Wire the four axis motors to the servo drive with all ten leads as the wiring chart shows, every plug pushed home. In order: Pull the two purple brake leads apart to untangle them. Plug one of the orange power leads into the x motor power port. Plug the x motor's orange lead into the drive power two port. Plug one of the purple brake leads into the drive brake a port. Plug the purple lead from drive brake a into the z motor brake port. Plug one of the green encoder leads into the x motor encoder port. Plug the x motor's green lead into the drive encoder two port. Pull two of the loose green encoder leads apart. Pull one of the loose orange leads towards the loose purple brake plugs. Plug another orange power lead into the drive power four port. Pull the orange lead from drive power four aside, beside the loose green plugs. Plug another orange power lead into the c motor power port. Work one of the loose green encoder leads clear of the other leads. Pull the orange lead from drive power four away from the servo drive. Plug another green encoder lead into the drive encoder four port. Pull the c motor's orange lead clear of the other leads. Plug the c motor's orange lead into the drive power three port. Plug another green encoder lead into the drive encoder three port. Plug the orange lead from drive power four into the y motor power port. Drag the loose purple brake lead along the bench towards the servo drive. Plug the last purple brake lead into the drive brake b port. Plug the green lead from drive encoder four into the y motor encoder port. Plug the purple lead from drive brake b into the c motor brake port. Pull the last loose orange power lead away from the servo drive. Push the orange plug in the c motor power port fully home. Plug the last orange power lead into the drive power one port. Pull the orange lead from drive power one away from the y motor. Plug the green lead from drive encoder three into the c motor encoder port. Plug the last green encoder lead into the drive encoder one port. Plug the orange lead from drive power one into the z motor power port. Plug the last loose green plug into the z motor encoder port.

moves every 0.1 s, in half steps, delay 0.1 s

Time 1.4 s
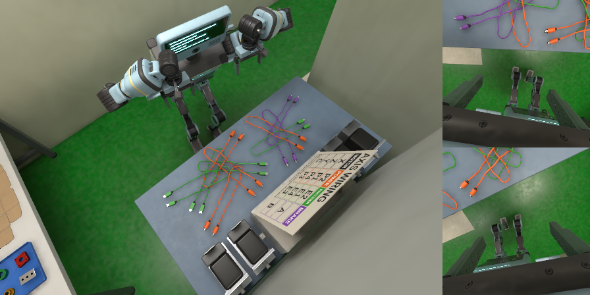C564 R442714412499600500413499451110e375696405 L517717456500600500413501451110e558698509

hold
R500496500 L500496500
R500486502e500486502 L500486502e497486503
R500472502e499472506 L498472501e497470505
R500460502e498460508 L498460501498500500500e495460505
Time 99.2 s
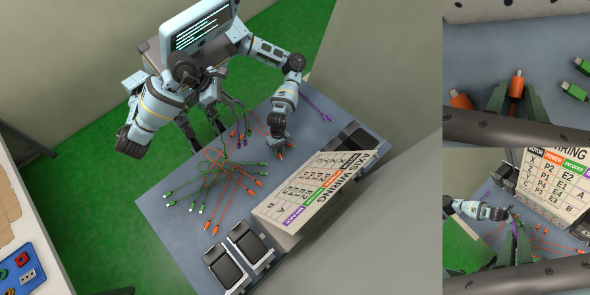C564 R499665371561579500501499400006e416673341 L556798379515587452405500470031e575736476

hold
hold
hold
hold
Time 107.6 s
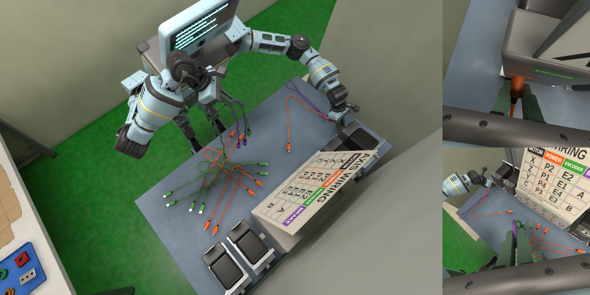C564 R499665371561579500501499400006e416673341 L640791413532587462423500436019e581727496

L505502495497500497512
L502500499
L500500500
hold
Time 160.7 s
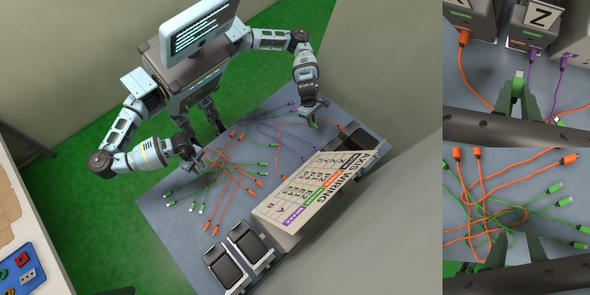C564 R458764350521597486444500417032e371712338 L601769410530588463424499435016e581723508

L597520542497500497500
L594522527499500498500
L581526507499500498500
L558526490
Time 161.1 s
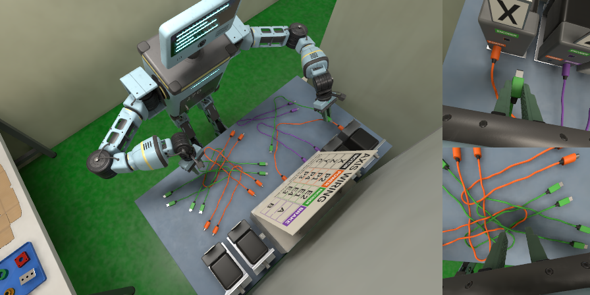C564 R458764350521597486444500417032e371712338 L622774418531587462424499435016e580724511

L535522484
L516516485
L506508493
hold
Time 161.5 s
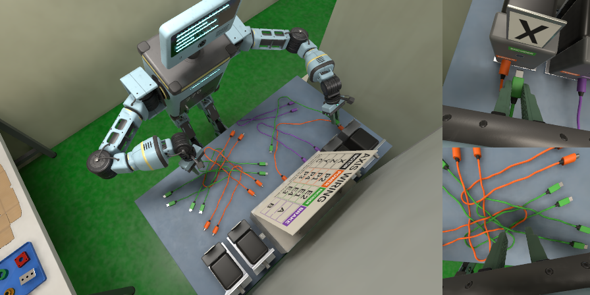C564 R458764350521597486444500417032e371712338 L628779415532587461424499436016e580726507

hold
hold
L502500499
L505498495
L508498494
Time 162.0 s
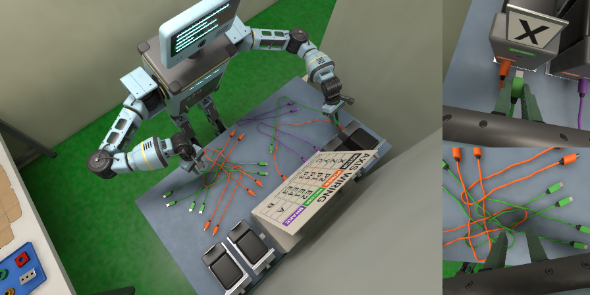C564 R458764350521597486444500417032e371712338 L629779415532587461424499435016e580726507

L508498494502500500500
L510498494
L510498494502502500500
L509500496
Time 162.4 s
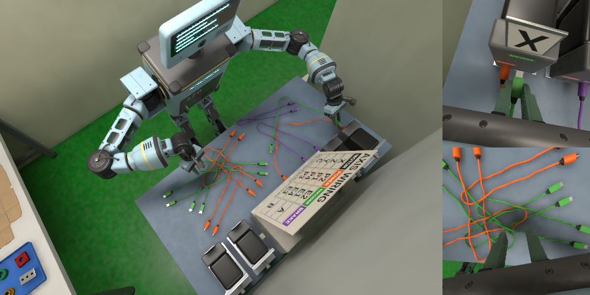C564 R458764350521597486444500417032e371712338 L631778413531587462423500436016e581726503

L508500494
L508500492
L506498491
L508500492
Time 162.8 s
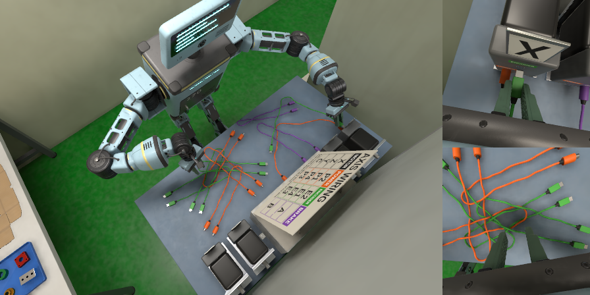C564 R458764350521597486444500417032e371712338 L632778412531587462423500436016e581727502

L508500492
L507500489
L507500489
L509500488499500498500e501494488
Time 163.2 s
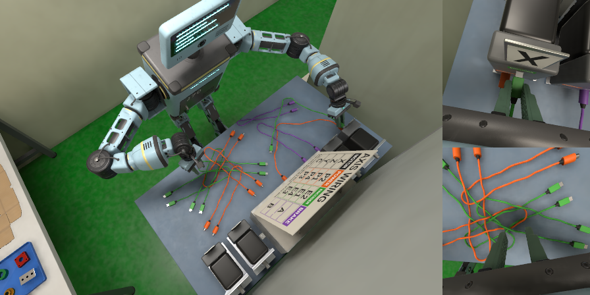C564 R458764350521597486444500417032e371712338 L634778410531587463423500436016e581727498

L509500488
L512500486
L512502484497500497500
L512502484
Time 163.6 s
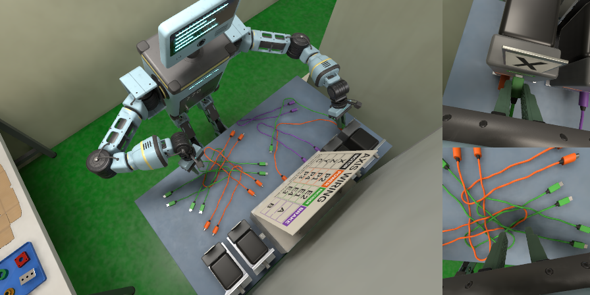C564 R458764350521597486444500417032e371712338 L635778409531587463423500436016e581726497

hold
hold
hold
L506500491
L505500495497500497514
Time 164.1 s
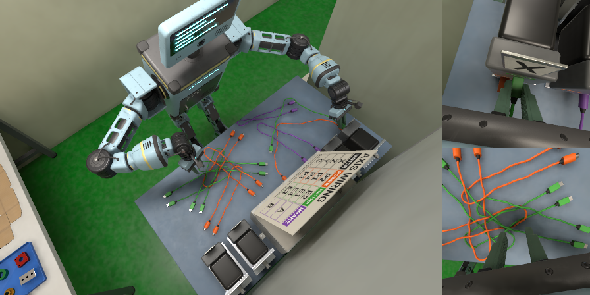C564 R458764350521597486444500417032e371712338 L635778409531587462423500436016e581726497

L503500497
L498502500
L497500505
L497496505
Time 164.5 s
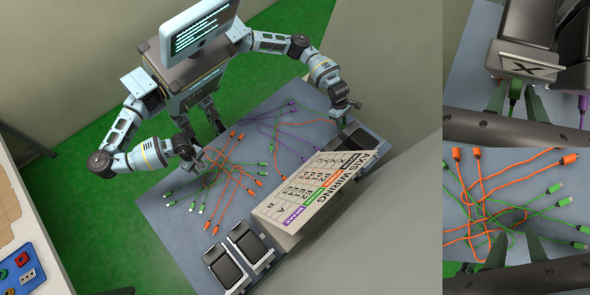C564 R458764350521597486444500417032e371712338 L635778409532586461423500436030e581726498

L492484508
L486472513
L468462521500504500500
L444462525500508500500
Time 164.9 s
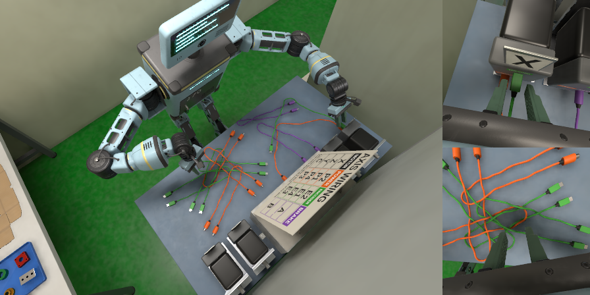C564 R458764350521597486444500417032e371712338 L633774411532586461423500436030e581725501

L420478526500516500500
L399498518501522502500
L386508501501530502500
L383506482500538500500e498496518
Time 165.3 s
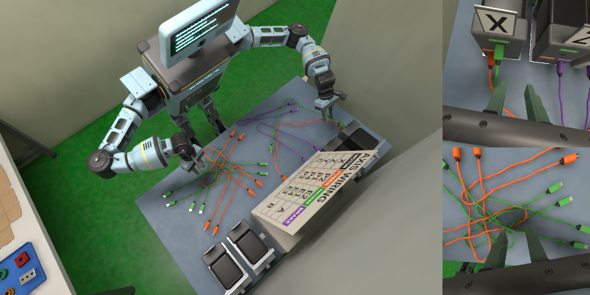C564 R458764350521597486444500417032e371712338 L614770416527586457415500447030e580723513

L381504465500544500500e501500494
L381502454501546502500e503506478
L382502450501548502500e505510464
L380502450501548502500e506510458
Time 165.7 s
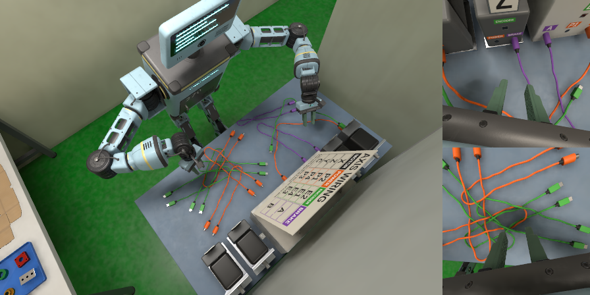C564 R458764350521597486444500417032e371712338 L588771408512587451403500477030e580723513

L384504453500546500500
L385508455500544500500
L394528464500538500500
L402548470500532502500
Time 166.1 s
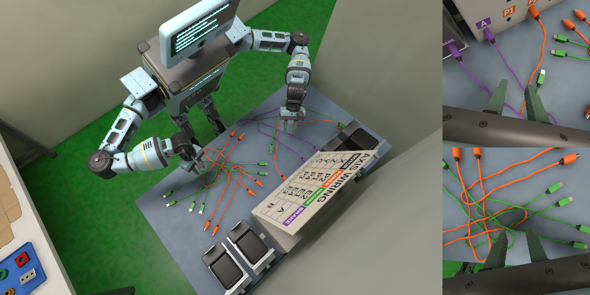C564 R458764350521597486444500417032e371712338 L563772398495587450401500511030e581726502

L421562477500522502500
L441566481500514500500e492530467
L464552487
L483530494500502500500
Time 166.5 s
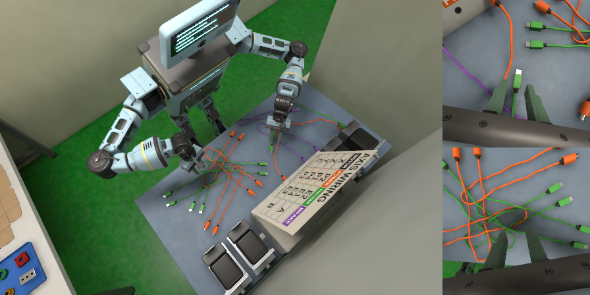C564 R458764350521597486444500417032e371712338 L547785393487587452403500526030e579733493

L494514499
hold
hold
hold
L500508498500498500497
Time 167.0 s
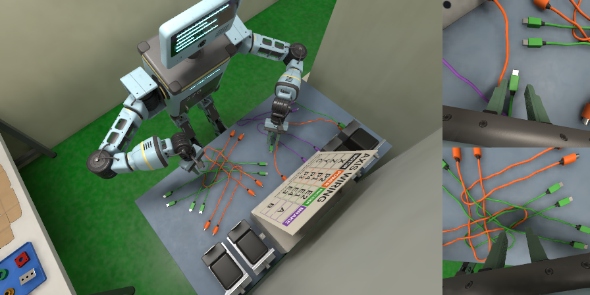C564 R458764350521597486444500417032e371712338 L546788392487587452404500526030e578735492

L501516496500496500500
L501524496500492500500
L501530494500490500500
L499532496
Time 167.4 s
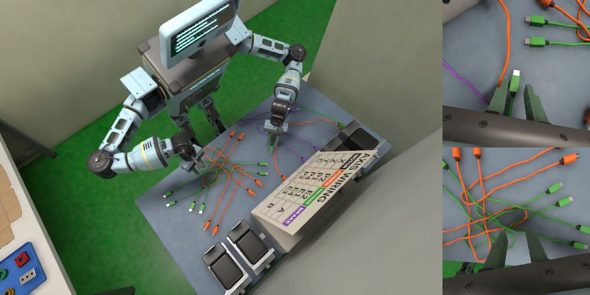C564 R458764350521597486444500417032e371712338 L546792392489587451402500522027e577738491

L499528496
L501520496
L500514498
hold
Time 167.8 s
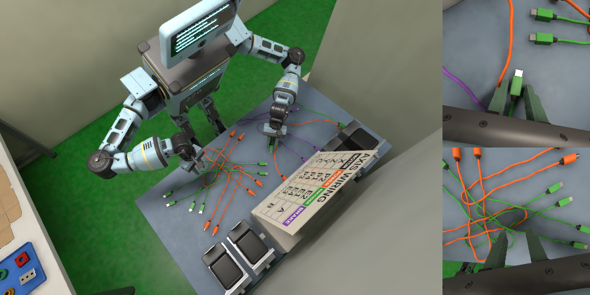C564 R458764350521597486444500417032e371712338 L546798391489587451402500521027e576741490

hold
L500500500500498500472
hold
hold
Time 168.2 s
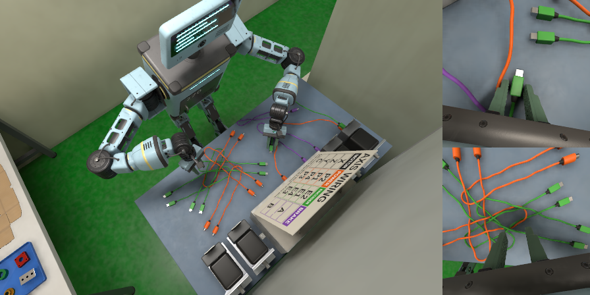C564 R458764350521597486444500417032e371712338 L546798391490587451402500520019e576741490

hold
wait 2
L501496504
L502486509
L502466509500498500500
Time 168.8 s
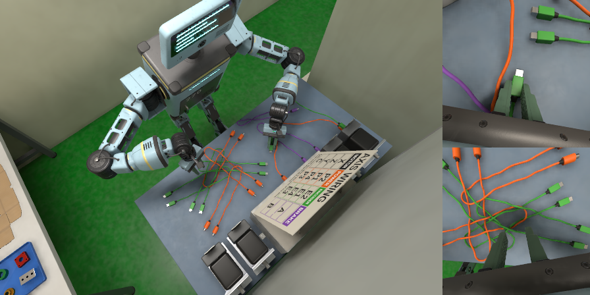C564 R458764350521597486444500417032e371712338 L546797391490587451402500520016e576741490

L501450504500494500500
L499438489500484500500
L496430474500476500500
L495428464500470500500e501476453
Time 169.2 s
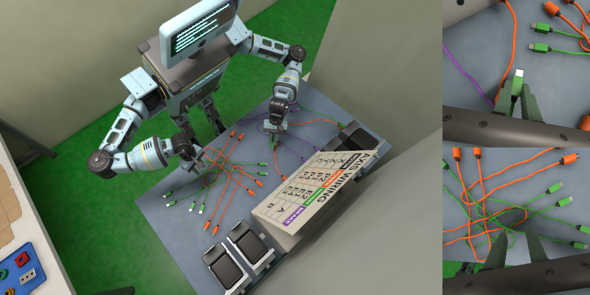C564 R458764350521597486444500417032e371712338 L546784390495587450400500509016e578736488

L494428459498466500500e500474442
L495426455498464500500
L494430457500464500500
L497438452500464500500
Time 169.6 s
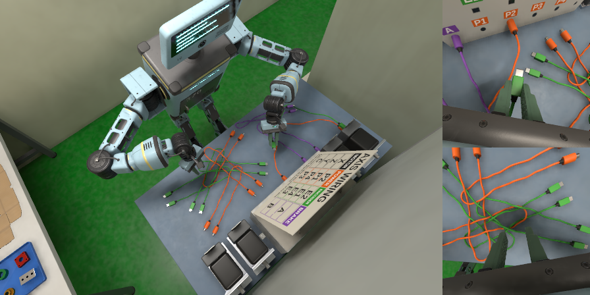C564 R458764350521597486444500417032e371712338 L545768380509586450402500482016e577731475

L498456448498464500500
L503484439499460498500
L507514432500456498500
L512536427498458500500
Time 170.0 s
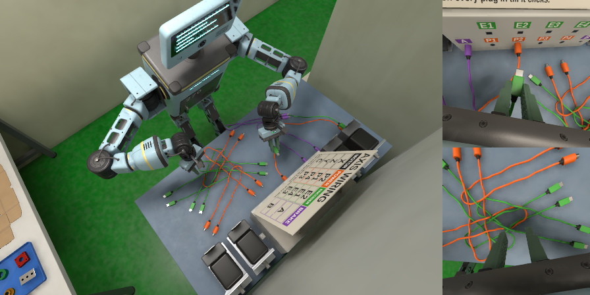C564 R458764350521597486444500417032e371712338 L546764367524586455412500453016e570730458

L516546426498464500500
L520548435499474498500e458510446
L521542448499486498500
L519530465
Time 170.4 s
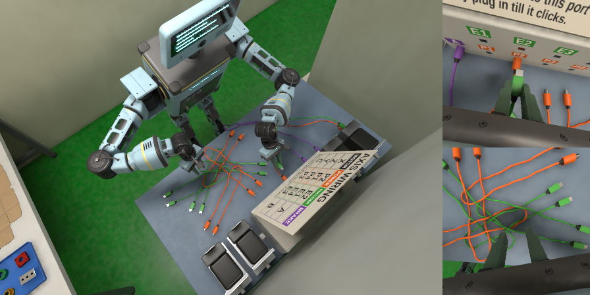C564 R458764350521597486444500417032e371712338 L550773353533585460423501436016e561732446

L513522482500500500500
L508510494
hold
hold
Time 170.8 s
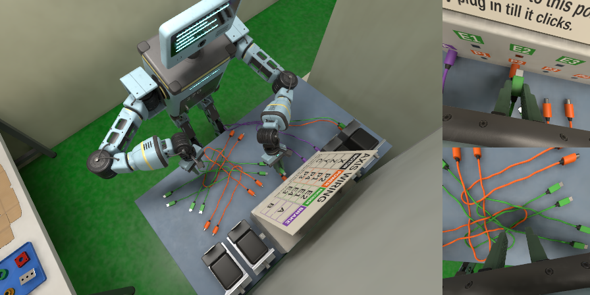C564 R458764350521597486444500417032e371712338 L551776351533585460423501436016e560733445

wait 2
L502500499
L505500495
L508498494
L510498494
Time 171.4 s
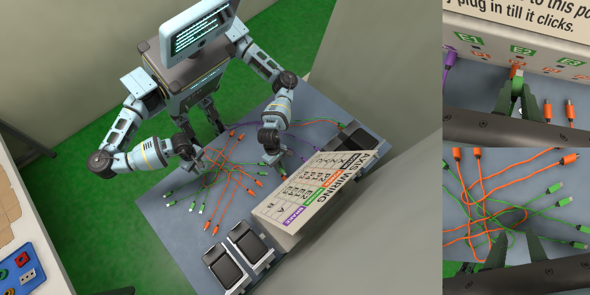C564 R458764350521597486444500417032e371712338 L552776350533586460423501436016e560733444

L510498494
L508498494500498500500
L508498494
L508498494
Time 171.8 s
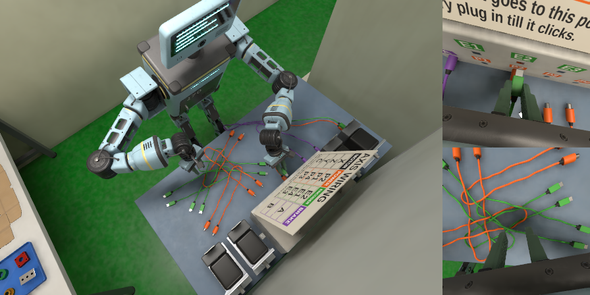C564 R458764350521597486444500417032e371712338 L554775349534586461423501436016e559733444

L508500494
L506500493
L506500491
L506500491
